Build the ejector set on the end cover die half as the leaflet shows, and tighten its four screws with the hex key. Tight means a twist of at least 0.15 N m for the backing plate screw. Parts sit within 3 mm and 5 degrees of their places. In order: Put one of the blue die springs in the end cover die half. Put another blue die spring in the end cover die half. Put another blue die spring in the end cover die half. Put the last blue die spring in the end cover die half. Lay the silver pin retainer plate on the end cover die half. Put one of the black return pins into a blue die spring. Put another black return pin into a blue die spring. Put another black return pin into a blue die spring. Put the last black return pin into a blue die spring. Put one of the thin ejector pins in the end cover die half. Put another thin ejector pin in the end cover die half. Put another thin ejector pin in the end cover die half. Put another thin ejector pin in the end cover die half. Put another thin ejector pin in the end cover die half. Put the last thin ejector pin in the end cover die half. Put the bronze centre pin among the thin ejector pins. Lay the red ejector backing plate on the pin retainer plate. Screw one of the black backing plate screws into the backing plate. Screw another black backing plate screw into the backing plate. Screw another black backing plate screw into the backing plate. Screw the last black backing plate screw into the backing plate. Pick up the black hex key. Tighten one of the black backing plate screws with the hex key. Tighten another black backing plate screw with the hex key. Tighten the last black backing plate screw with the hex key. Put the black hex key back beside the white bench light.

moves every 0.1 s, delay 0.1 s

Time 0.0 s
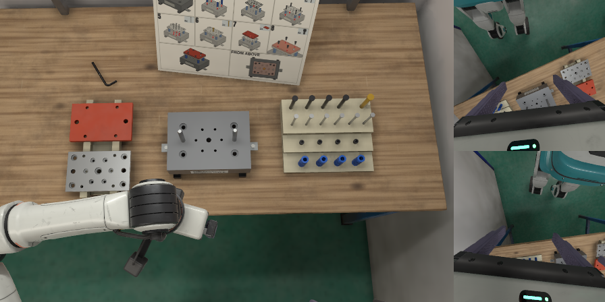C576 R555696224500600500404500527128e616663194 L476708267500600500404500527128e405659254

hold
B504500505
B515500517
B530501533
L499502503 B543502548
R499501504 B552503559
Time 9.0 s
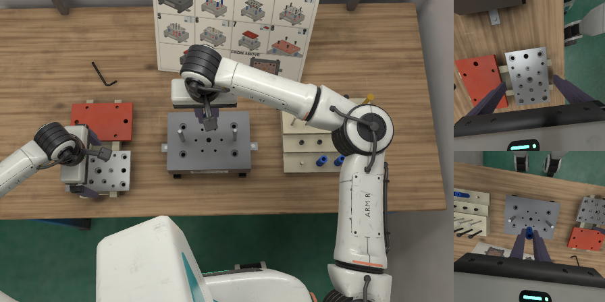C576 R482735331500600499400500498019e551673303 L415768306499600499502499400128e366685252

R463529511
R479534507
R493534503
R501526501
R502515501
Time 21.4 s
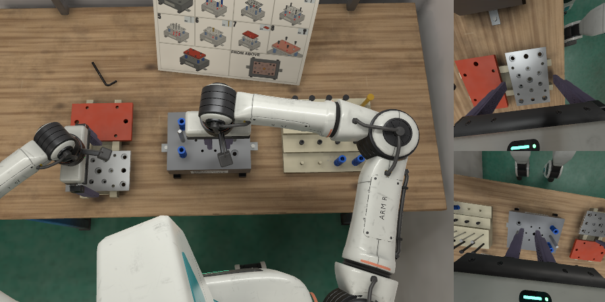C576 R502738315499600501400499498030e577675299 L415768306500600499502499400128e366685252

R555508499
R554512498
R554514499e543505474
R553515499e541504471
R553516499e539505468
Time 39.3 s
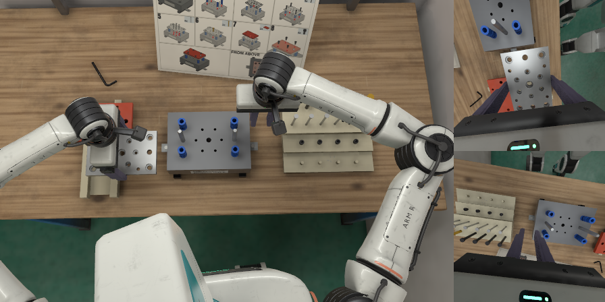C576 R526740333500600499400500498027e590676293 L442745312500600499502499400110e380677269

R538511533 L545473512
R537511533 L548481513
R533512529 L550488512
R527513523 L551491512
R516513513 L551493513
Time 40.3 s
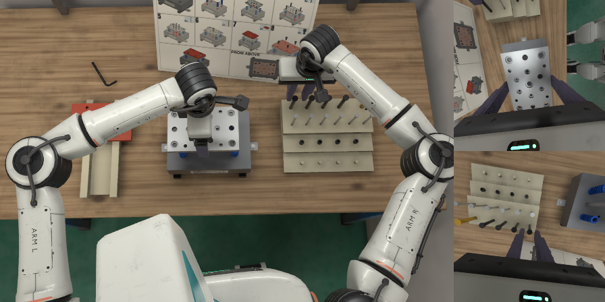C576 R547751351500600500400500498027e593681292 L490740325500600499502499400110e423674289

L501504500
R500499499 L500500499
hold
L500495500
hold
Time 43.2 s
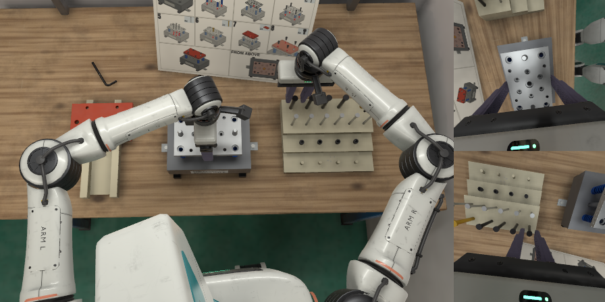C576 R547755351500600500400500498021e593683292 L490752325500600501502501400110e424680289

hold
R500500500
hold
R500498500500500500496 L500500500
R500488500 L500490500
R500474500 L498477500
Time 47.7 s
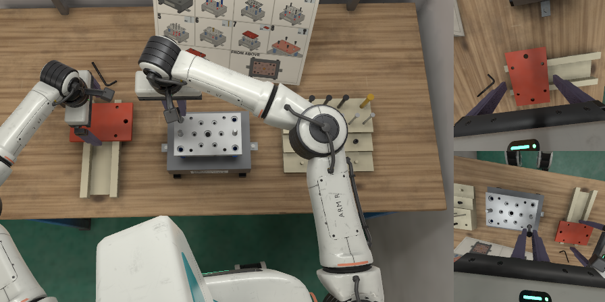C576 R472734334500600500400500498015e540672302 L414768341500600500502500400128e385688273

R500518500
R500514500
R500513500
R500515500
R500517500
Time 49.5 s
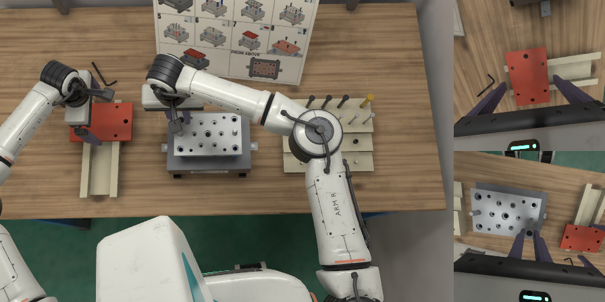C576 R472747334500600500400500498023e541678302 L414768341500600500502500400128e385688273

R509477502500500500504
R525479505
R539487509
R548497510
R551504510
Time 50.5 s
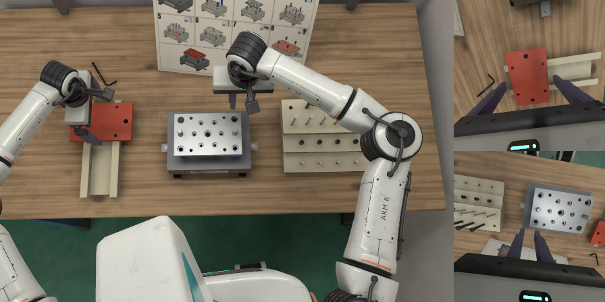C576 R518742343500600500400500498027e577677299 L414768341500600500502500400128e385688273

R551506511e532498487
R552505510e531499486
R551504510 L500500500
R551505511
R548508511
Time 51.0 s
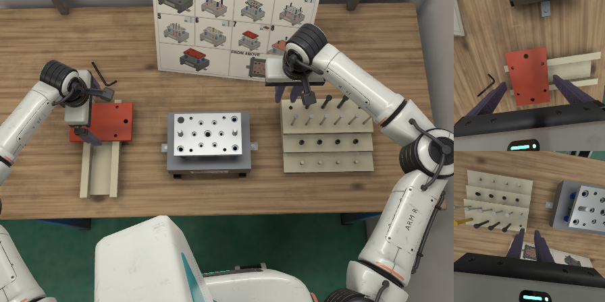C576 R546745349500600500400499498027e593677291 L414768341500600500502500400128e385687273

R543509509
R532510506
R517511503
R505510501
R501507501
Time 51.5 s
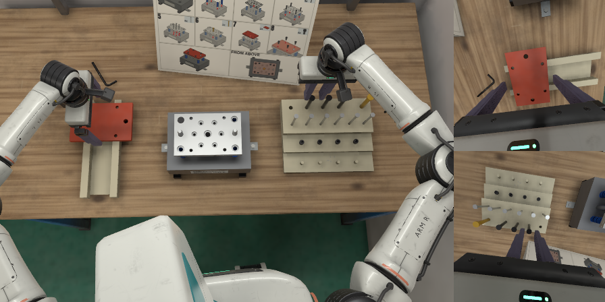C576 R558750351500600500400500498027e599680288 L414768341500600500502500400128e385687273

hold
R500501500
hold
hold
R499508500
R499515501500500500485
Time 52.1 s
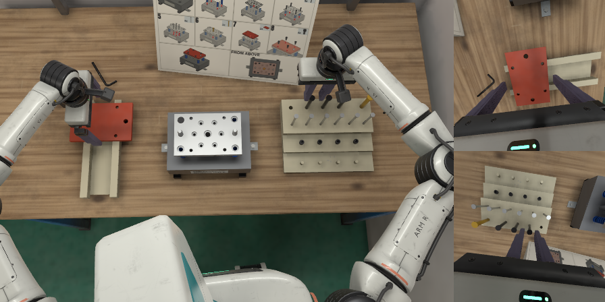C576 R558752351500600500400500498027e599681288 L414768341500600500502500400128e385687273

R500512501
hold
hold
hold
hold
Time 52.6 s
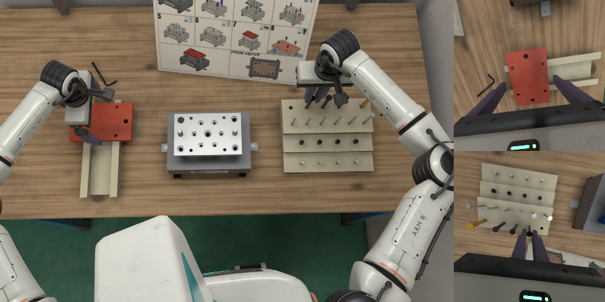C576 R558755351500600500400500498015e598682288 L414768341500600500502500400128e385687273

R500498500
R500488500500500500496
R499475500
R499461500
R498453499
R489453495
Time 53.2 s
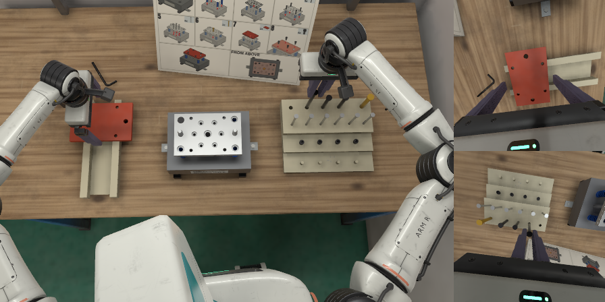C576 R557740351500600500400500498015e599676288 L414768341500600500502500400128e385687273

R477459490
R465471485e488484506
R457480482
R453485480
R452485479
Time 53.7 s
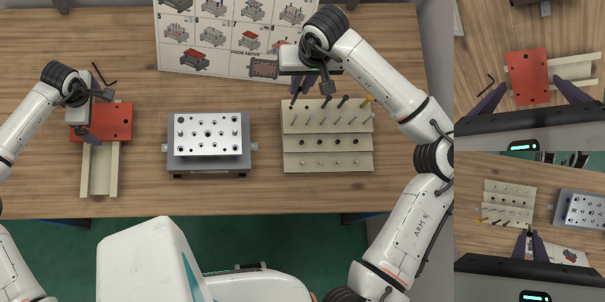C576 R538724343500600500400500498015e592669292 L414768341500600500502500400128e385688273

R452485479
R452485479
R453485480
R453486480
R452490479e468489508
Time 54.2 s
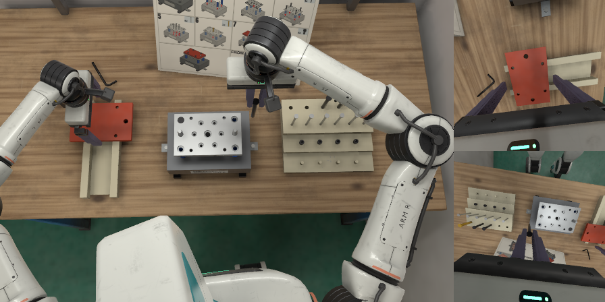C576 R512716332501600500400501498015e577664298 L414768341500600500502500400128e385688273

R451496479e466491507
R451500479
R451503479
R451504479
R453505479
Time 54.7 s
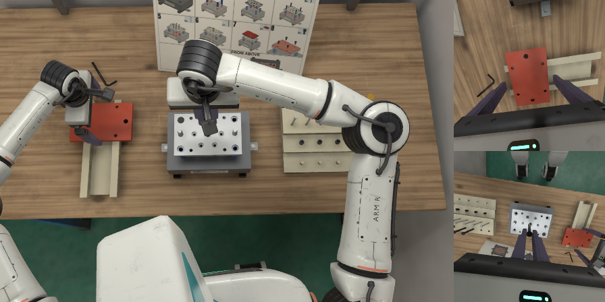C576 R485716320501600500400501498015e556661301 L414768341500600500502500400128e385688273

R462510483
R473516488
R486516494
R495512499
R499507500
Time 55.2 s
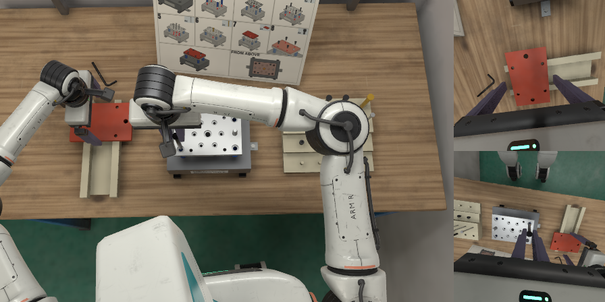C576 R473723315500600500400500498015e546664301 L414768341500600500502500400128e385688273

R500503500
R501501500
hold
hold
R500500500
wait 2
R500503499
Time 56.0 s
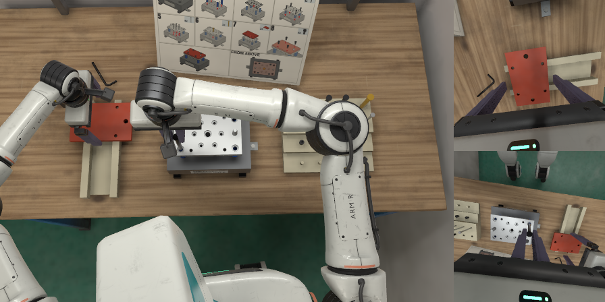C576 R473724315500600500400500498015e546664301 L414768341500600500502500400128e385688273

R500506499
R500508499
R500510500
R500515500
R500520500
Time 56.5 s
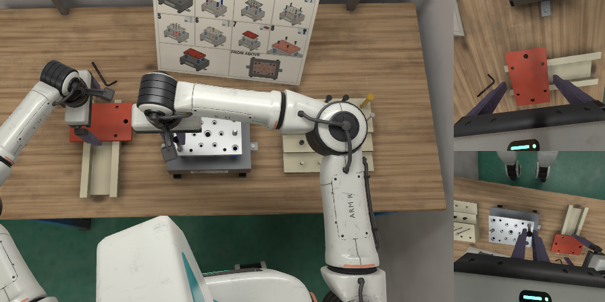C576 R473729315500600500400500498015e547667302 L414768341500600500502500400128e385688273

R500522500
R500521500
R500517500
R500514500
R500513500
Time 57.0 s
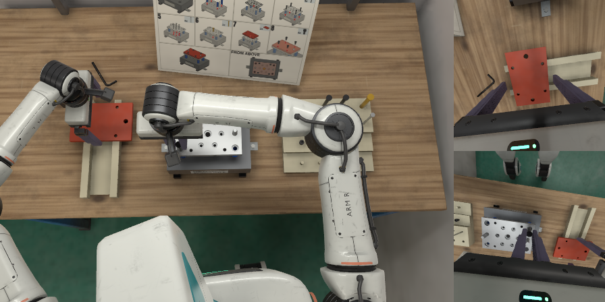C576 R473740315500600500400500498015e547672303 L414768341500600500502500400128e385688273

R500515500
R500517500
R500517500
R500511500
hold
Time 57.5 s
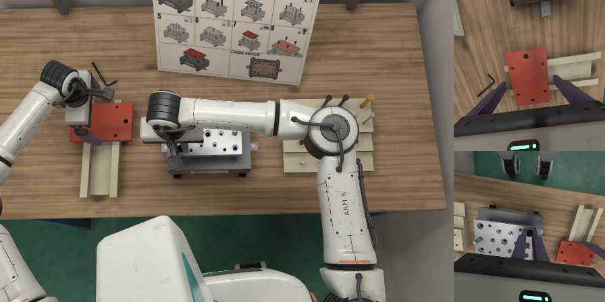C576 R473748315500600500400500498015e547676303 L414768341500600500502500400128e385688273

hold
hold
R500499500500500500515
R500499500500500500508
hold
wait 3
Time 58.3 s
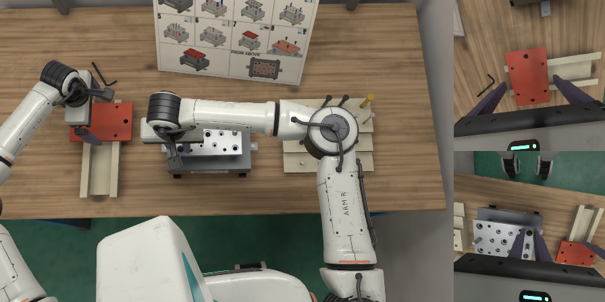C576 R473748315500600500400500498023e547676303 L414768341500600500502500400128e385688273

R500494500
R500483500
R509476503500500500504
R526477509500501500500
R540485515
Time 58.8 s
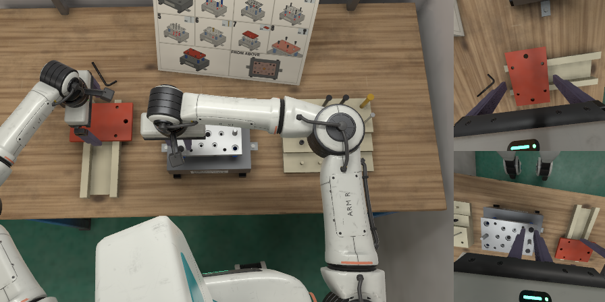C576 R480738317500600500400500499023e552672303 L414768341500600500502500400128e385688273

R547494519500502500500e543494497
R550500520
R551502520499502499500
R551502519499503499500
R551502519
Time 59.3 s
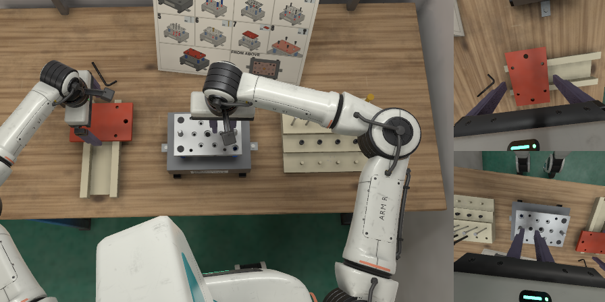C576 R507738328500600500400500503027e575672300 L414768341500600500502500400128e385688273

R551503520500502500500
R551505520500502500500
R550506519500502499500
R550507519500503499500
R551507520
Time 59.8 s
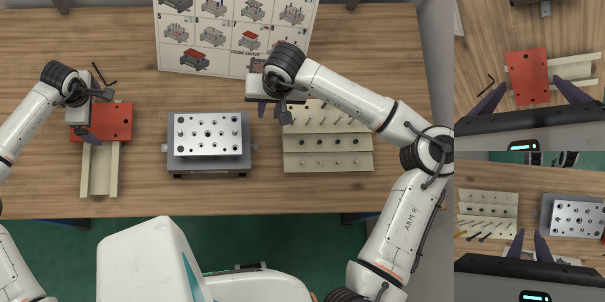C576 R532741337500600500400500507027e592674292 L414768341500600500502500400128e385688273

R551507520500502499500
R550507519500502499500e517500488
R550508519500502500500
R548508519501502500500
R544509517501502499500
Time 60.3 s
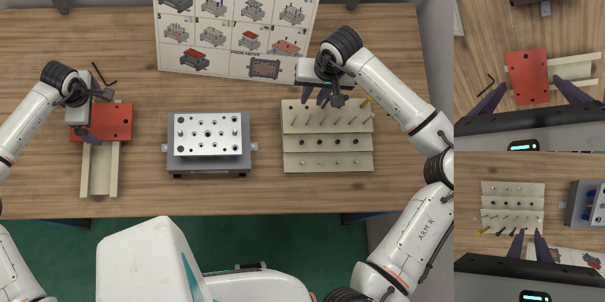C576 R562745348499600500401499511027e602676285 L414768341500600500502500400128e385688273

R532511512500502499500
R517513507
R506511503
R502507501
R500504500
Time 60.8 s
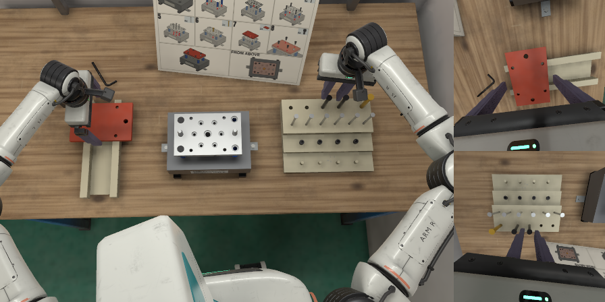C576 R569750351500600499401500512027e603679284 L414768341500600500502500400128e385688273

hold
hold
hold
R500502500501498500500
R500504500501495500500
R500506500500494500500
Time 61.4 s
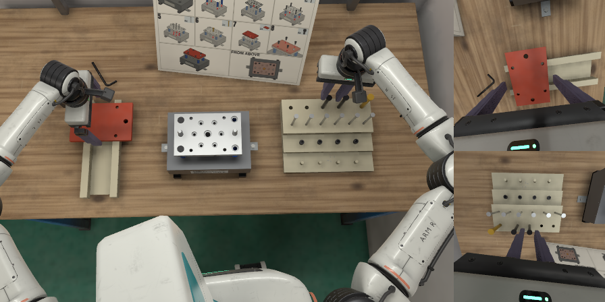C576 R569752351500600500400500507027e603679284 L414768341500600500502500400128e385688273

R500507501499493500500
R499507501500493500500
R499506500500494500500
hold
hold
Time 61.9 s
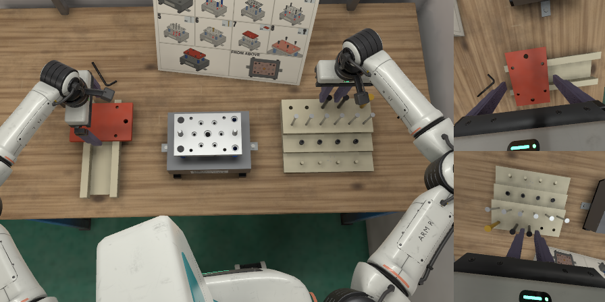C576 R569755351500600500400500498027e603680285 L414768341500600500502500400128e385688273

hold
R500500500500500500485
hold
hold
hold
R500493500
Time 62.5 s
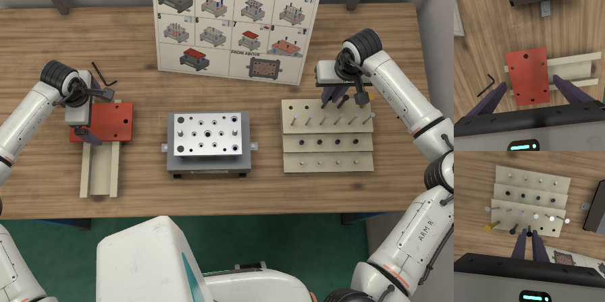C576 R569755351500600500400500498015e603680285 L414768341500600500502500400128e385688273

R500481500500500500496
R500466501
R500453500
R492451497
R477458494
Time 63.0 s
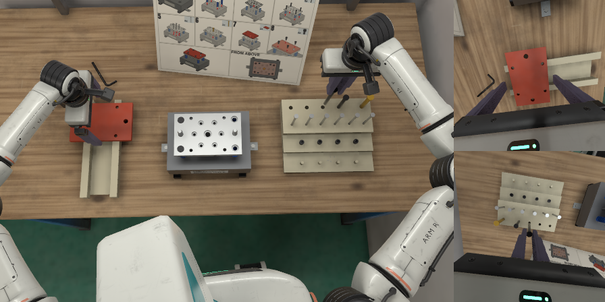C576 R568736351500600500400500498015e603674284 L414768341500600500502500400128e385688273

R462470490e488483507
R452481487
R448487485
R447489485
R447489486
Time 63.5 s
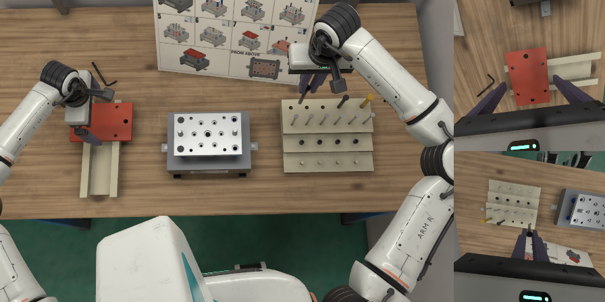C576 R540724343501600500400501498015e594668290 L414768341500600500502500400128e385688273

R447489486
R447489485
R447489485
R451493486
R458500489e472494508
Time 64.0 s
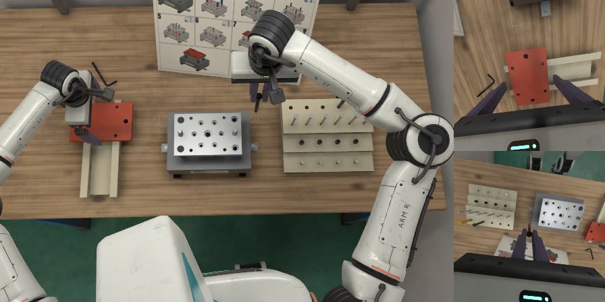C576 R514719337501600500400501498015e577664298 L414768341500600500502500400128e385688273

R471507492
R486511496
R496511499
R500507500
hold
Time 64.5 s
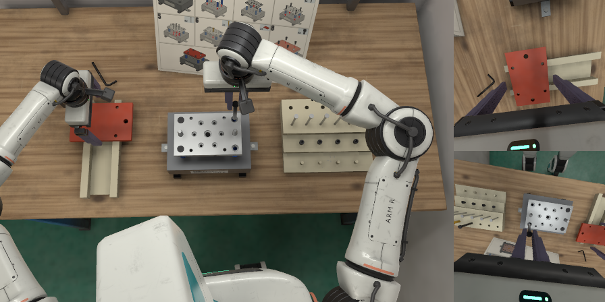C576 R506724335500600499400500498015e572665299 L414768341500600500502500400128e385688273

R500501500
hold
hold
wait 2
R500503500
R500507499
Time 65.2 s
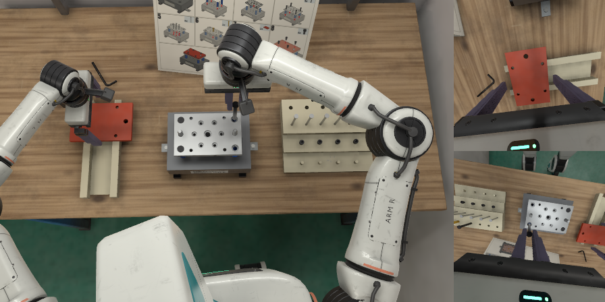C576 R506725334500600500400500498015e572665299 L414768341500600500502500400128e385688273

R500512499
R500516500
R500521500
R500523500
R500522500
